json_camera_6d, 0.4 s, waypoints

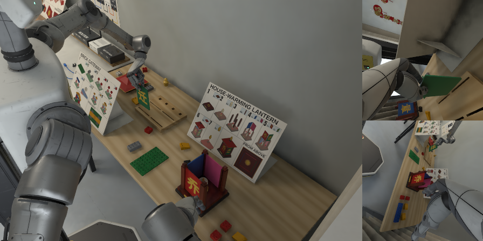R 46 287 726, 51 67 54, -17 -54 83, 104, tips 9 -10 133, 25 112 135, 7 113 135, -11 113 131. L -207 -170 1454, 40 88 26, 71 -47 52, 0, tips 18 -44 132, 18 -57 133, 7 -48 68, -11 -46 60. Base. Camera 1031, 1 -74 -67
{"right": {"position": [0.046, 0.287, 0.726], "rotation": [-0.843, 0.513, 0.163, -0.169, -0.538, 0.826], "gripper": 0.104, "thumb": [0.009, -0.010, 0.133], "index": [0.025, 0.112, 0.135], "middle": [0.007, 0.113, 0.135], "ring": [-0.011, 0.113, 0.131]}, "left": {"position": [-0.207, -0.170, 1.454], "rotation": [-0.581, 0.026, 0.813, 0.710, -0.471, 0.523], "gripper": 0.000, "thumb": [0.018, -0.044, 0.132], "index": [0.018, -0.057, 0.133], "middle": [0.007, -0.048, 0.068], "ring": [-0.011, -0.046, 0.060]}, "base": [0.000, 0.000, 0.000]}

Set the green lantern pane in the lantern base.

{"right": {"position": [0.046, 0.287, 0.725], "rotation": [-0.843, 0.513, 0.162, -0.169, -0.538, 0.826], "gripper": 0.104, "thumb": [0.009, -0.010, 0.133], "index": [0.025, 0.112, 0.135], "middle": [0.007, 0.113, 0.135], "ring": [-0.011, 0.113, 0.131]}, "left": {"position": [-0.151, -0.188, 1.320], "rotation": [-0.741, 0.157, 0.653, 0.464, -0.583, 0.667], "gripper": 0.000, "thumb": [0.021, -0.076, 0.115], "index": [0.024, -0.027, 0.116], "middle": [0.007, -0.048, 0.068], "ring": [-0.011, -0.046, 0.061]}, "base": [0.000, 0.000, 0.000]}
